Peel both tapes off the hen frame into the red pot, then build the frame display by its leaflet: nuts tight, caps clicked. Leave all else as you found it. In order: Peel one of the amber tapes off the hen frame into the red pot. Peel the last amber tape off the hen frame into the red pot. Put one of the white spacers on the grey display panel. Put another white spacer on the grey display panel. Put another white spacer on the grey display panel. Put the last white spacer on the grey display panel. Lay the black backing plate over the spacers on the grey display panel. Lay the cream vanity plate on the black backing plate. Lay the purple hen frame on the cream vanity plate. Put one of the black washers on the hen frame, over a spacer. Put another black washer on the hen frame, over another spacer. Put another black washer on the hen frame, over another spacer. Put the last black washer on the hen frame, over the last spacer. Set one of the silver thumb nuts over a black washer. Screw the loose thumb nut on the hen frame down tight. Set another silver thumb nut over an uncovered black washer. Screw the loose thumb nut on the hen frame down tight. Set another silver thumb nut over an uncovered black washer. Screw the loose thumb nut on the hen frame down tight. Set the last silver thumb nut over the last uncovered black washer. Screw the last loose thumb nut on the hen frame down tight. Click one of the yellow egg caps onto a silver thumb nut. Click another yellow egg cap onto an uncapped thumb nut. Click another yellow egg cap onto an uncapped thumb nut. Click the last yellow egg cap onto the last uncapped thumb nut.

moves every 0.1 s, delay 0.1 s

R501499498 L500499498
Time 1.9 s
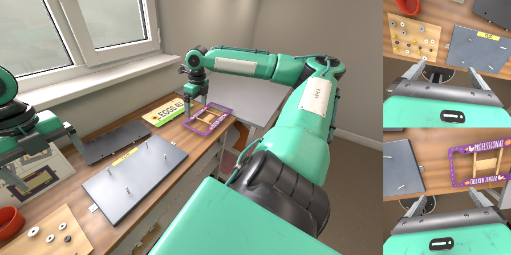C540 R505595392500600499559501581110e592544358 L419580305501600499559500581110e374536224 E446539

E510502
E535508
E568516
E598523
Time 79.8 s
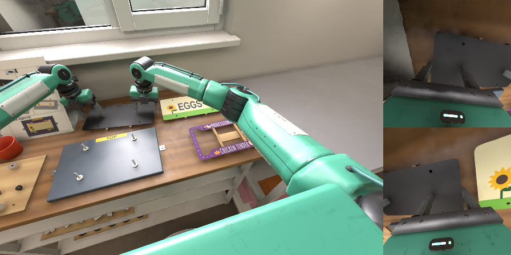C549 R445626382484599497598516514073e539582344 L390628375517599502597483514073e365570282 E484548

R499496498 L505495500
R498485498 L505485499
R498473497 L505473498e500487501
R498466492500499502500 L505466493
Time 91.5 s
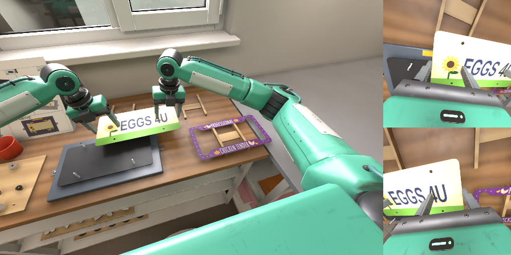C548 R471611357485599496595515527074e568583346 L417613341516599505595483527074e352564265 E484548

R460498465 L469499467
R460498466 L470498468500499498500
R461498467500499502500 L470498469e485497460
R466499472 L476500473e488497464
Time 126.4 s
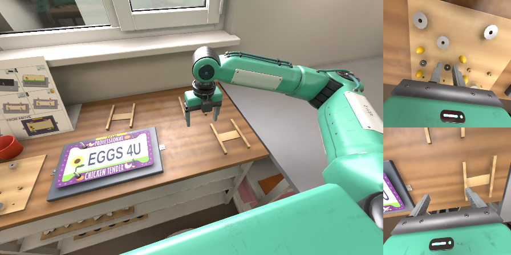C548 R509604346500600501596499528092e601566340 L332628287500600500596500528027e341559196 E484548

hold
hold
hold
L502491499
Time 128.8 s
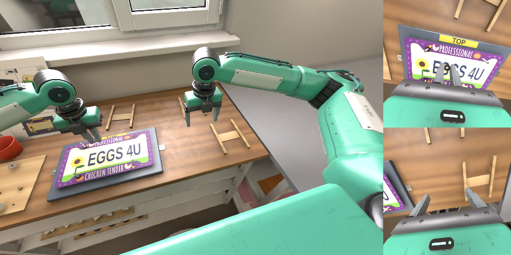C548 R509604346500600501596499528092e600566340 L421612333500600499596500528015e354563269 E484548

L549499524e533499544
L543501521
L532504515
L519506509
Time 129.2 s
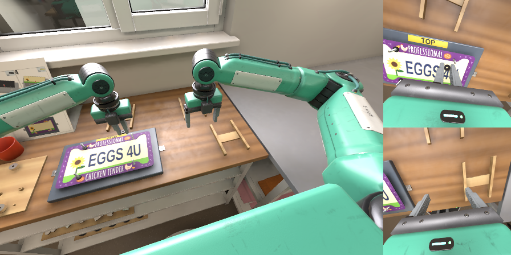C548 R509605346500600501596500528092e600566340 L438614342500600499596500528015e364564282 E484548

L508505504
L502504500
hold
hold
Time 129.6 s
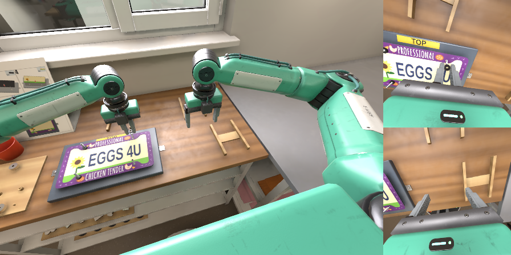C548 R509605346500600501596500528092e600566340 L442616343500600500596500528015e369566286 E484548

hold
hold
hold
L499500499
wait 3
L500503498
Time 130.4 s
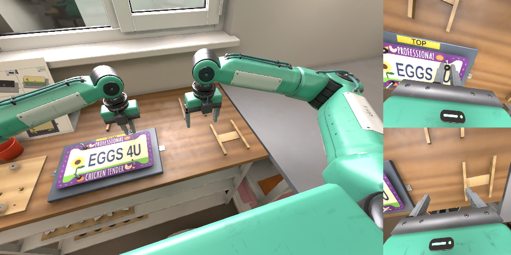C548 R509605346500600501596500528092e600566340 L441616343500600500596500528015e368566286 E484548

L500507498
L500508499
L500505499
L500502499
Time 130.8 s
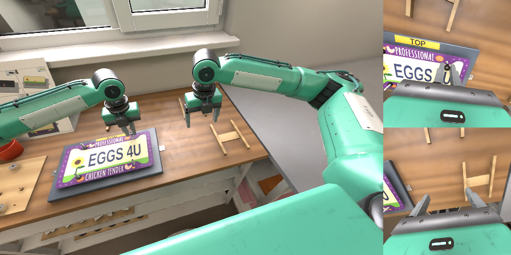C548 R509605346500600501596500528092e600566340 L441619343500600500596500528015e368567286 E484548

hold
hold
L500507498
L500513499
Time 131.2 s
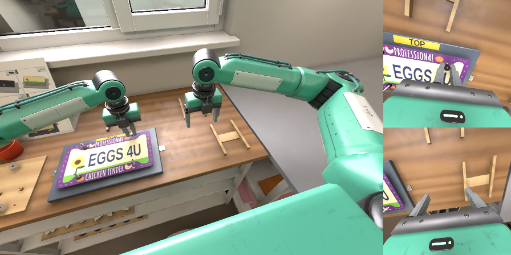C548 R509605346500600501596500528092e600566340 L441621343500600500596500528015e368568286 E484548

L500512499
L500507499
L500503499
hold
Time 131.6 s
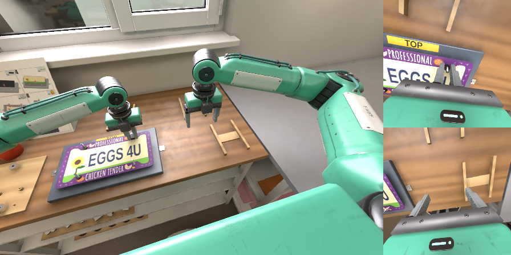C548 R509605346500600501596500528092e600566340 L441625343500600500596500528015e369570286 E484548

hold
L500499499500500500512
hold
hold
hold
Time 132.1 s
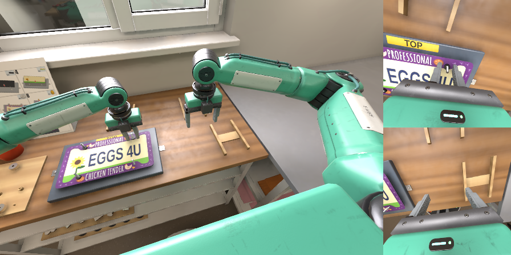C548 R509605346500600501596500528092e600566340 L441625343500600500596500528027e369570286 E484548

L500497499
L500485499
L499472498e498483501
L491471494e494483496
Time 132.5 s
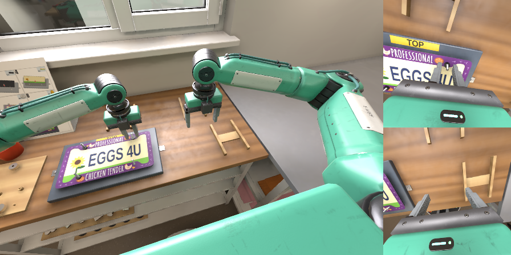C548 R509605346500600501596500528092e600566340 L441618343500600500596500528027e368566286 E484548

L481478489
L467488483
L456496478
L450499475
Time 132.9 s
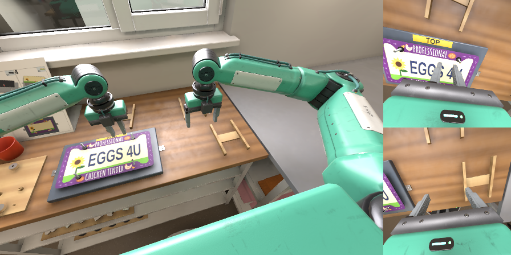C548 R509605346500600500596500528092e600566340 L428613336500600500596500528027e358564275 E484548

L451500475
L452500476e474497455
L451499476500501501500
L451499475
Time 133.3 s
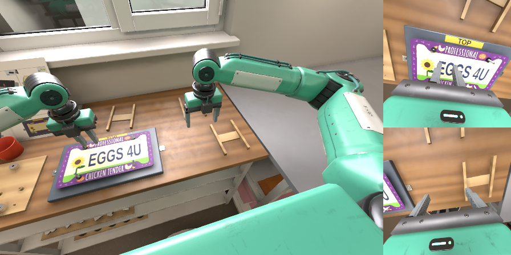C548 R509605346500600501596500528092e601566340 L406613326500600500596500527027e347563254 E484548

L452500475500500500500
L452499476
L452499476
L452499475
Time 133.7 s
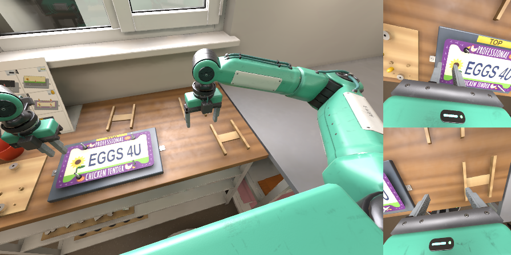C548 R509605346500600501596499528092e601566340 L384613315500600500596499527027e340563233 E484548

L452499475
L452499476
L452499476
L453499476
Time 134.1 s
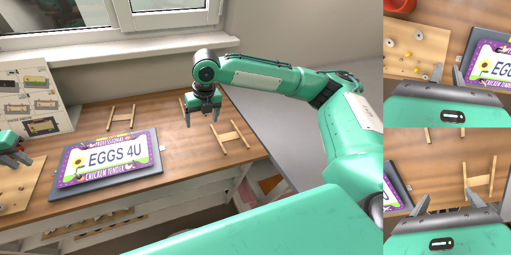C548 R509605346500600501596499528092e601566340 L362613305500600500596499527027e339561215 E484548

L452499476
L451499475
L452499475
L452499476
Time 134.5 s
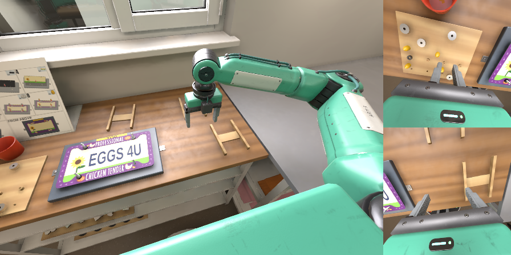C548 R509605346500600501596499528092e601566340 L340613294501600500596499527027e340560201 E484548

L453500477
L455504477
L460510479
L475517487
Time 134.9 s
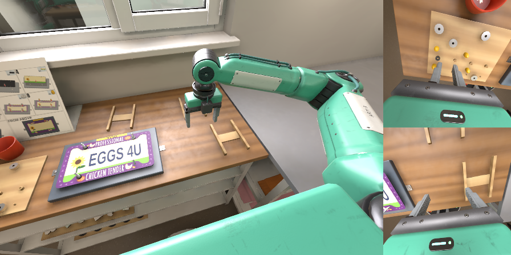C548 R509605346500600501596499528092e601566340 L320616285501600500596499527027e341558194 E484548

L489521493
L497516498
L500509499
hold
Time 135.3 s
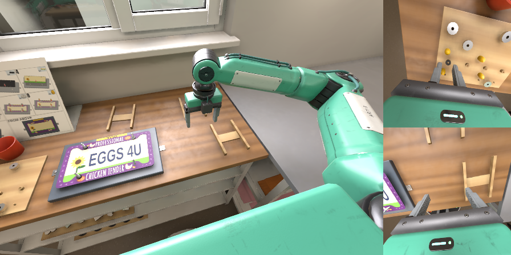C548 R509605346500600501596499528092e601566340 L317623283500600500596500527027e341559193 E484548

hold
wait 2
L502499500
L503498500
hold
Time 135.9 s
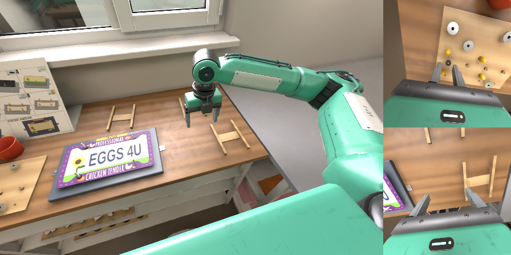C548 R509605346500600501596499528092e601566340 L317623283500600500596500527027e341559193 E484548

L501498500
hold
hold
L502505500
L502511500
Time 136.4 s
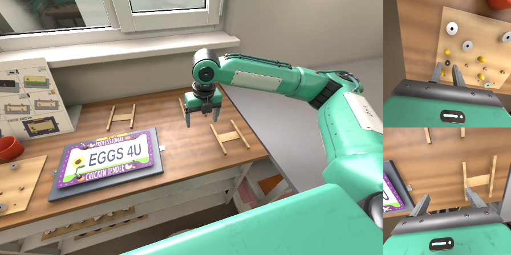C548 R509605346500600501596499528092e601566340 L317624283500600500596500527027e341559194 E484548

L501511500
L501508500
L501505499
L501503499
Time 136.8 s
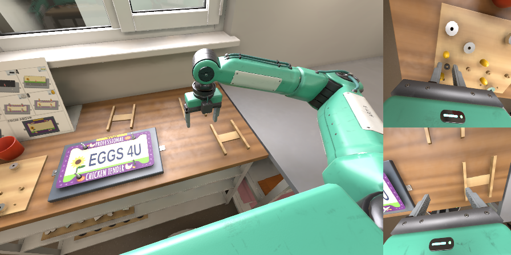C548 R509605346500600501596499528092e601566340 L318629283500600500596500527027e341559194 E484548

hold
hold
hold
L501499500500500500482
hold
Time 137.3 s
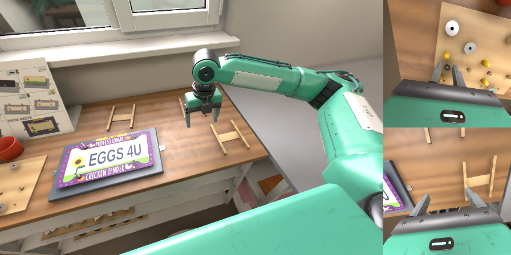C548 R509605346500600501596499528092e601566340 L318629283500600500596500527027e341559194 E484548

hold
hold
L502491499
L502477499
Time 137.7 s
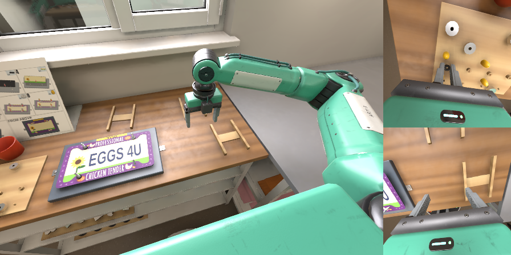C548 R509605346500600501596499528092e601566340 L318628283500600500596500527015e341559194 E484548

L510466501500500501504
L524462504
L537470508500500500500
L547484511
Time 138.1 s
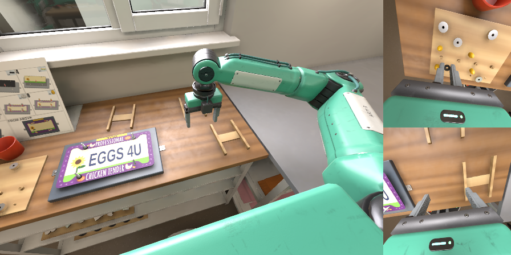C548 R509605346500600501596499528092e601566340 L327614286499600500596501527015e341558193 E484548

L553495512
L555499512
L555499512
L554499512
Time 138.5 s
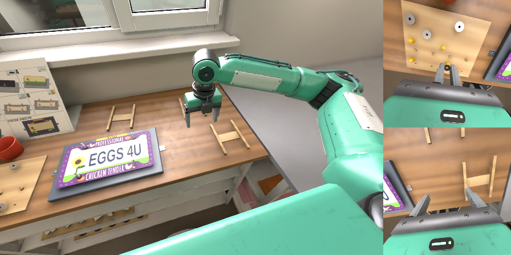C548 R509605346500600501596499528092e601566340 L350613291499600500596501528015e340560199 E484548

L555499513
L554499513e496504530
L555499512
L554499512
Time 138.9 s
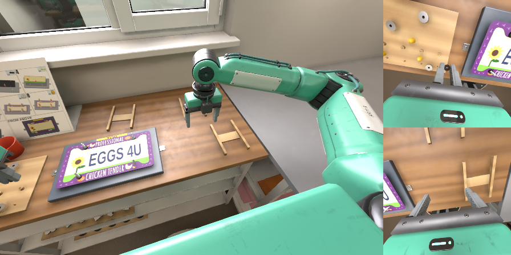C548 R509605346500600501596499528092e601566340 L374613297499600500596501528015e339562211 E484548

L554500512
L553499512
L554499512
L555499512e508507551
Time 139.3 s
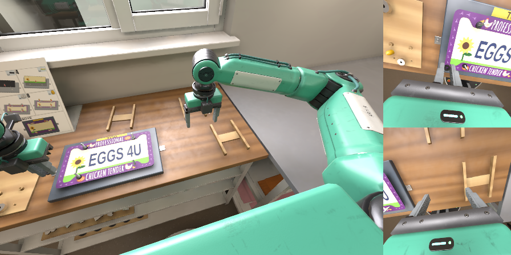C548 R509605346501600501596499528092e601566340 L398613302499600500596500528015e340566230 E484548

L554499513
L554498513
L553499512
L553499511
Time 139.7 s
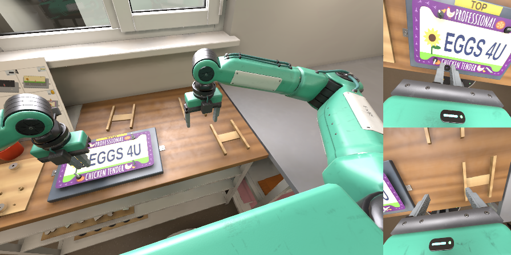C548 R509605346500600501596499528092e600566340 L421613308499600500596500528015e347569255 E484548

L553499511e527504552
L553499512e531501551
L547501511e530504543
L535504507
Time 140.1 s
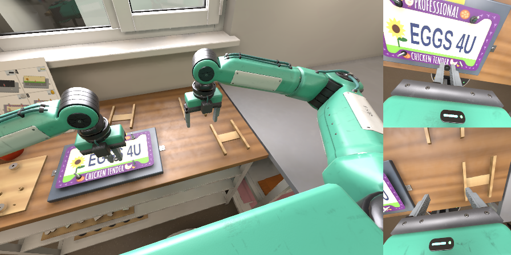C548 R509605346500600501596499528092e600566340 L444613313499600500596501527015e360571276 E484548

L522506504
L510506501
L503504500
hold
